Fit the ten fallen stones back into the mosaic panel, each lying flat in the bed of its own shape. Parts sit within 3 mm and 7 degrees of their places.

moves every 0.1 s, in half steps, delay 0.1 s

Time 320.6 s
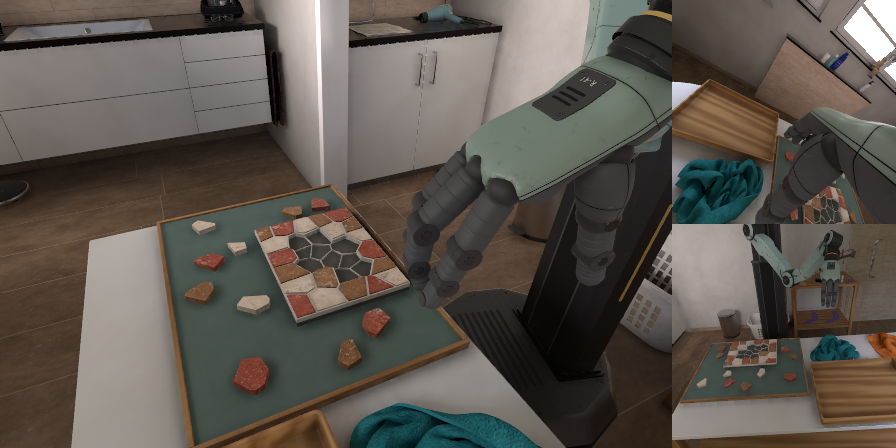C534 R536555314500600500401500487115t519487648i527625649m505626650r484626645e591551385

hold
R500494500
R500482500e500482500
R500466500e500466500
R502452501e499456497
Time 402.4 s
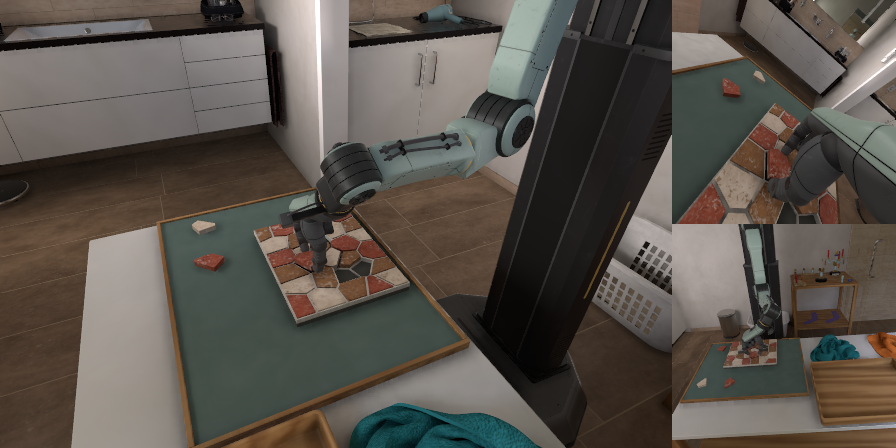C534 R488624406500600501457499590027t519524649i520587650m508554576r486551567e574569431

Rt500495500
Ri500504500
Rt501497500i500501500
hold
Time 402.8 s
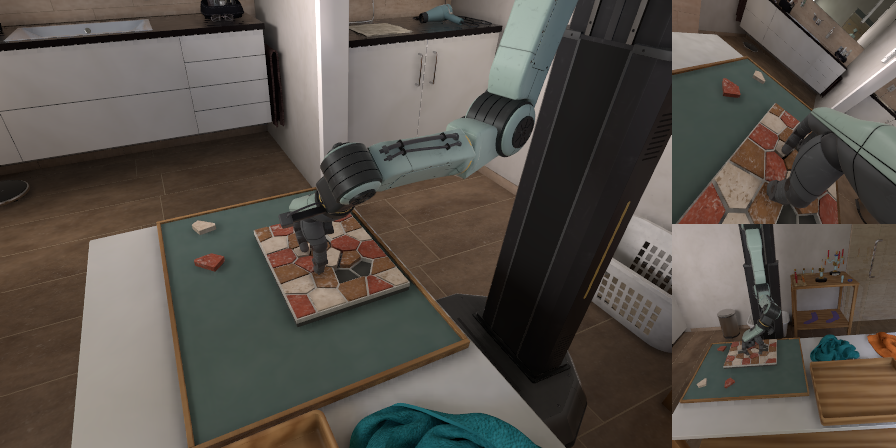C534 R488624406500600501457499590033t519520649i520591650m508554576r486551567e574569431

hold
Rt500501500
hold
Ri500500499
R500492500500502500500t500501500i500499499
R498478499t500502500
R484464502499510502500i500500501m500499505r500499504
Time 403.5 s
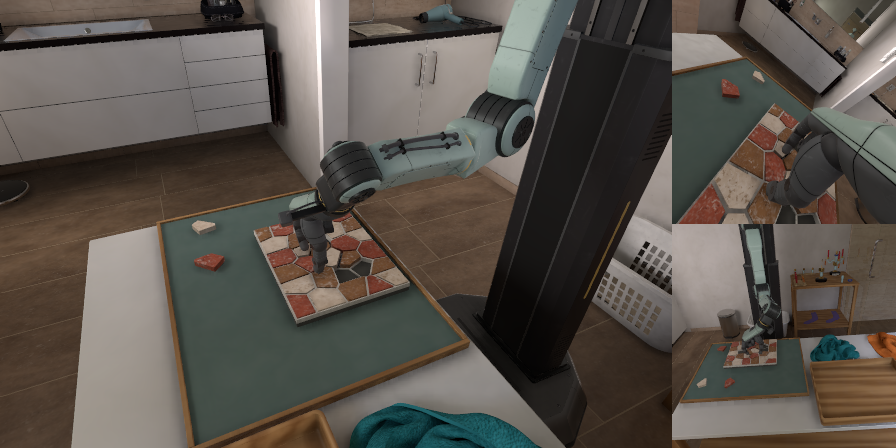C534 R488622406500600501458499591033t520520649i520590649m508554576r486551567e574569431

R461452506498522506500m500499507r500499506
R436448508498536510500m500500507r500500508
R414450510497546512500m500500507r500499507
R402456512498550514500i500500499m500500506r500499505
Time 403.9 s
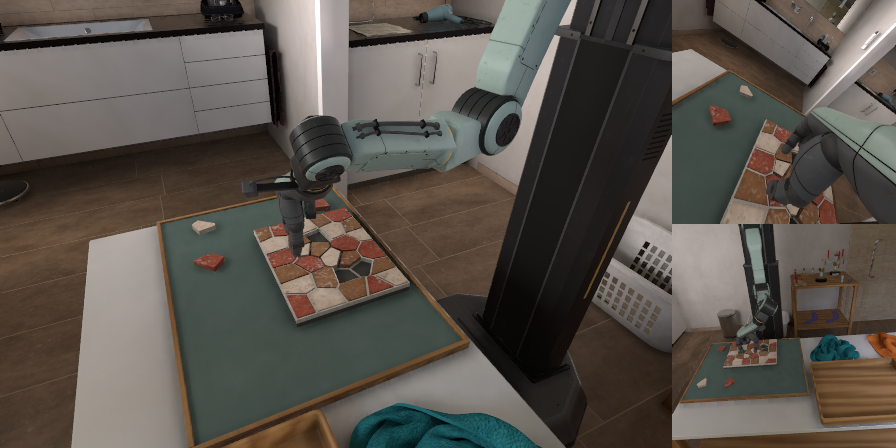C534 R477612407494600500478499598031t520521649i520591651m508553583r487550575e566566427

R402462512501548513500m500500505r500499503
R409466510502542512500
R421470509500534511500r500500501
R430476508501530509500
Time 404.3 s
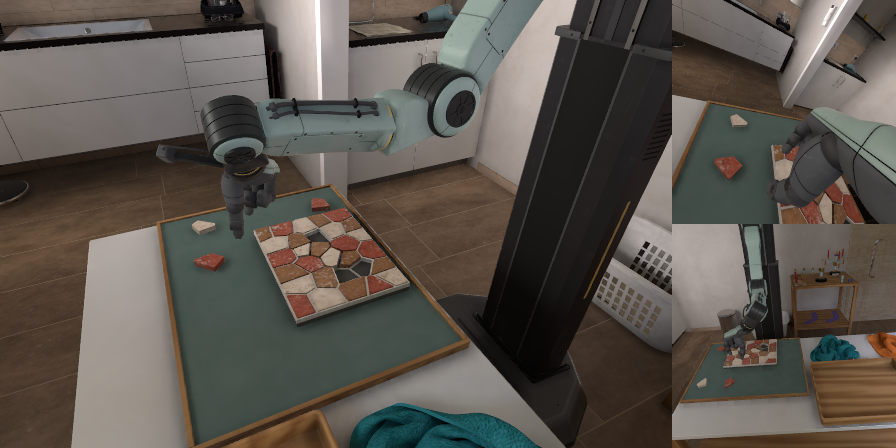C534 R456604410485599504513498599031t520521649i520591650m508553589r487549579e543554418

R434478508501526507500
R439480505501522507500
R448484505501518507500
R465490505500510504500
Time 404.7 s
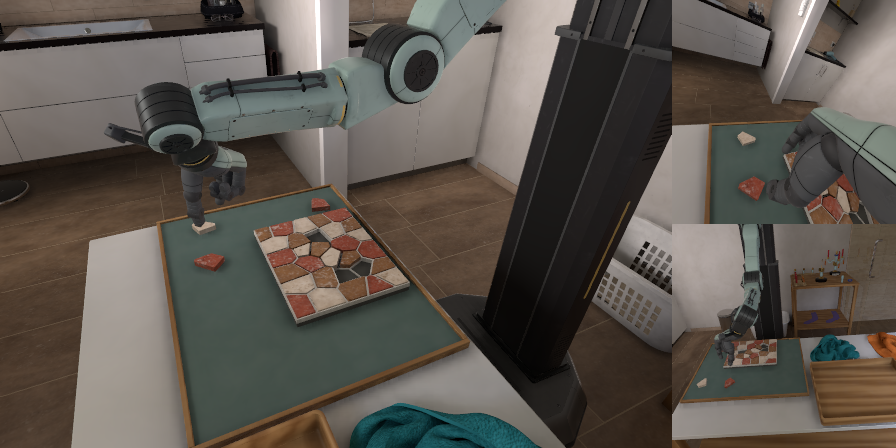C534 R443600411481598508530499595031t520521649i520591650m508553590r487549579e526538413

R481494503499506502500
R494496500
hold
hold
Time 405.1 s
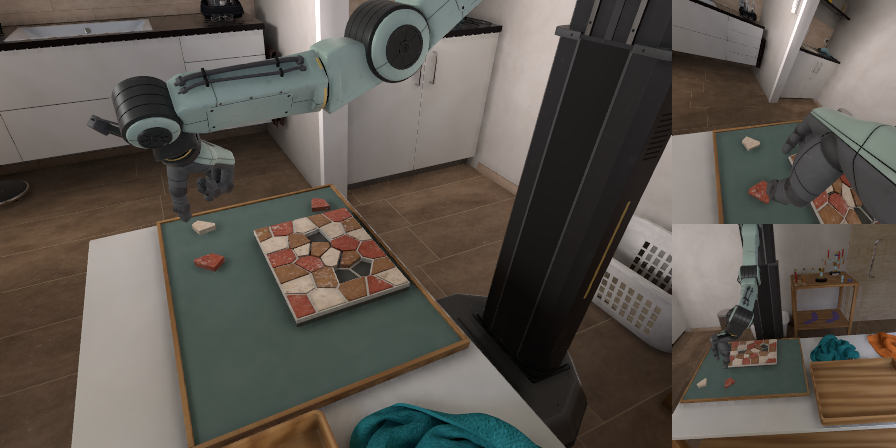C534 R437598412480598509536499593031t520521649i520591650m508553590r487549579e519530412

R500502500
hold
hold
R500508500e500508500
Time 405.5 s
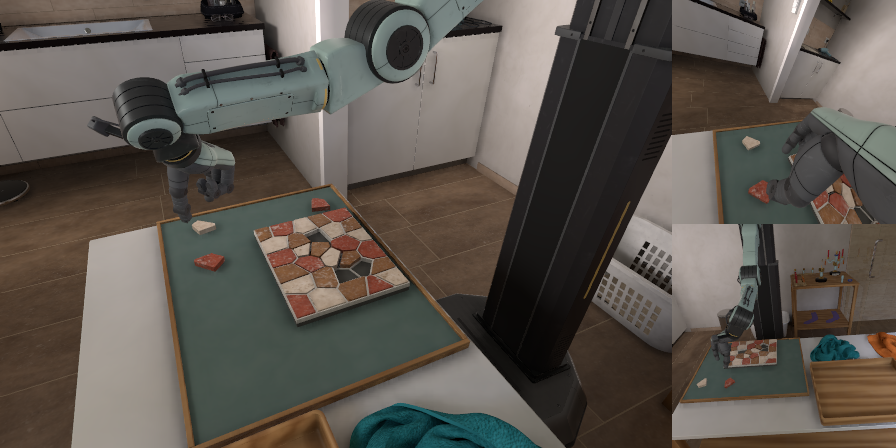C534 R437598412480598509536499593031t520521649i520591650m508553590r487549579e519530412

R500522500e500524500
R500536500e500538500
R500548500e498540499
R500550500e498538499
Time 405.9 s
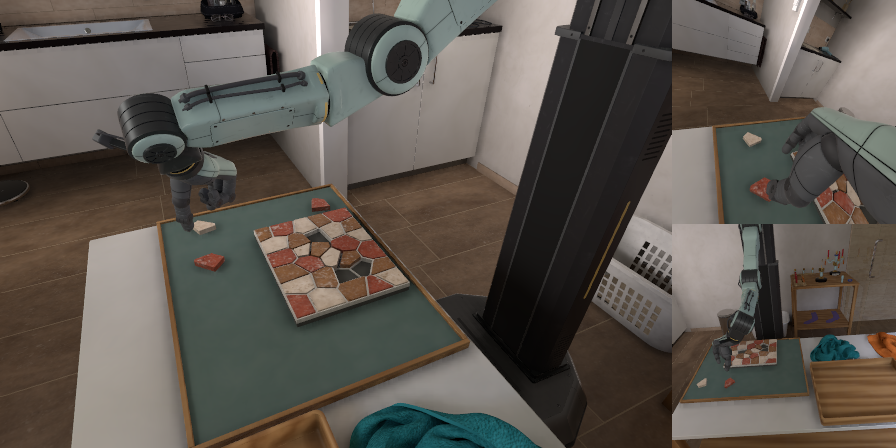C534 R437605412480598509536499593031t520521649i520591650m508553590r487549579e519535412

R500544500e498538499
R500538500e500540500
R500538500e500540500
R500540500e500538500
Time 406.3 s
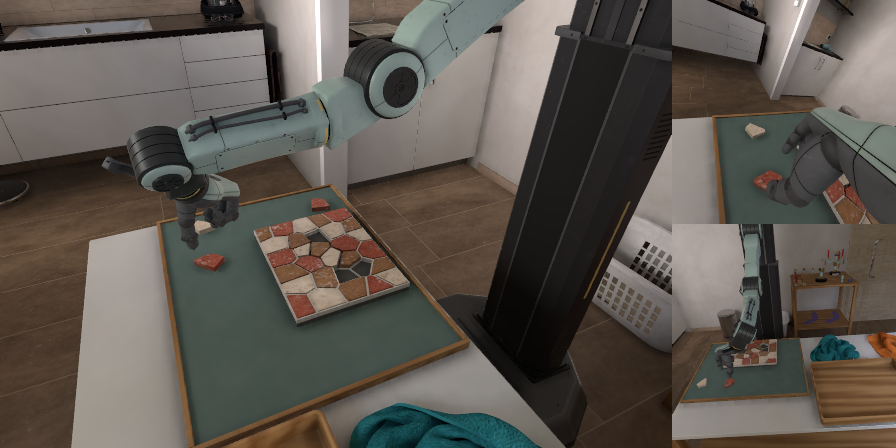C534 R437615412480598509536499593031t520521649i520591650m508553590r487549579e519543412

R500538500e500538500
R500532500e500540500
R500522500e502542501
R500510500e502524501
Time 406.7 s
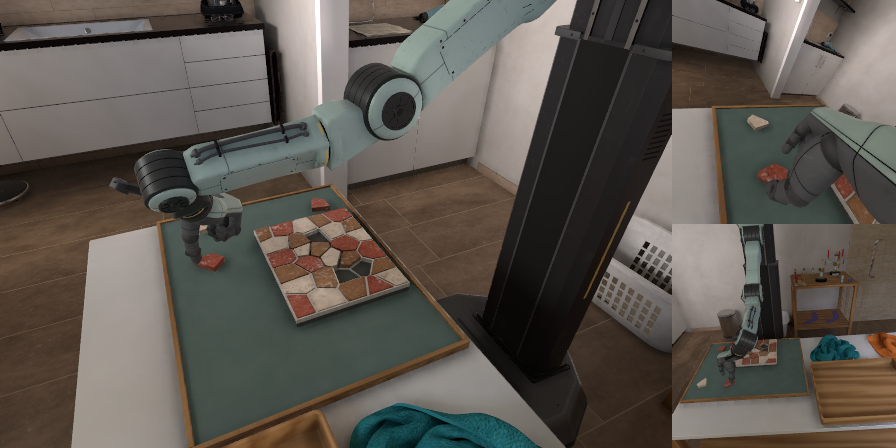C534 R437622412480598509536499593031t520521649i520591650m508553590r487549579e519552412

hold
hold
hold
hold
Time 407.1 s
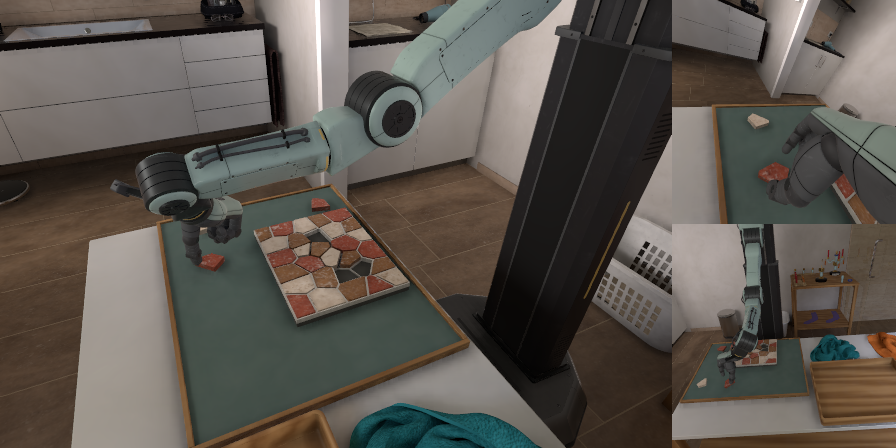C534 R437623412480598509536499593031t520521649i520591650m508553590r487549579e519555412

R503510499t500502500i500499500
R503520499t500501500i500500501
R503524499t500505500i500496500m500500499r500500499
R501522498500498500500t500501500i500499500m499500500r500500501
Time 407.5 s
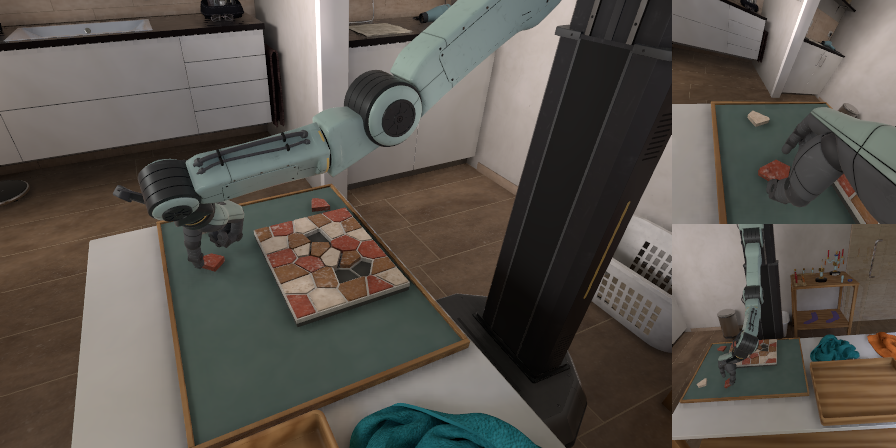C534 R438626412480598509536499593030t520523649i520591650m508553589r487549579e519555412

R501516498i500499500r500500501
R498510499500500500500t500505499i500494499m500500499r500500499
Rt499501500i499499500m500500501r500499500
Rt500502500i500498500m501500500
